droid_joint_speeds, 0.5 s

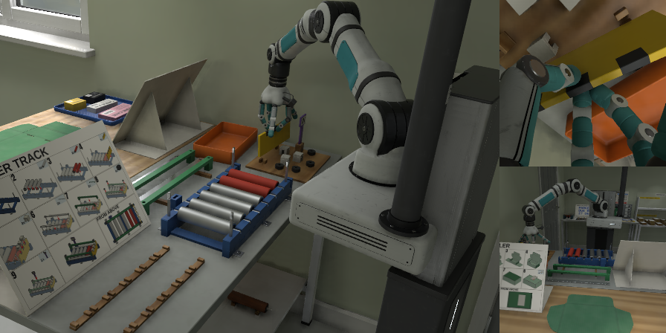R joints 37 57 64 0 60 -48, 606 -416 117, 0 0 -100, 98 19 0, 8, tips 0 -17 145, 117 -38 125, 8 11 146, -4 4 149, -111 -36 129. Torso joints 692. Base. Camera -289 1046 756, 51 -75 -42, -81 -58 7

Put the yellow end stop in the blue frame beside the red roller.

[-0.05, -0.32, 0.46, 0.11, -0.06, -0.80, 1.00, 0.000, 0.000, 0.000, 0.000, 0.000, 0.000, 0.000, 0.000, 0.000, 0.000, 0.000, 0.000, 0.000, 0.000, 0.000, 0.000, 0.000, 0.000, 0.000]
